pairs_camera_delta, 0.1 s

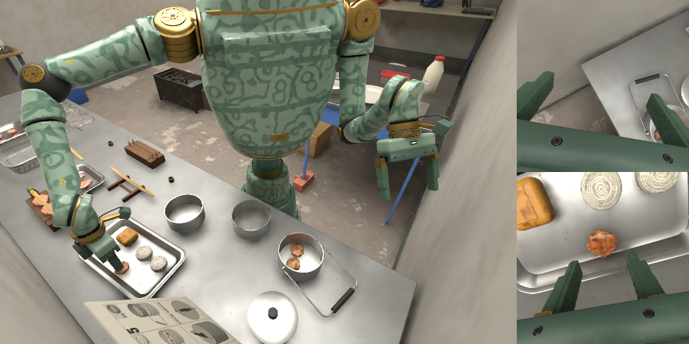R -395 238 711, 3 75 66, 81 38 -46, 52. L 341 40 595, 16 98 12, -97 17 -15, 110. Base. Camera 699, -2 -75 -66

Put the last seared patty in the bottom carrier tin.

R: position x=+3 y=+17 z=+20 rotation rx=-0.1 ry=+0.0 rz=+0.0 | L: position x=+0 y=+0 z=+0 | base forward=+0 left=+0 turn_left=+0.0
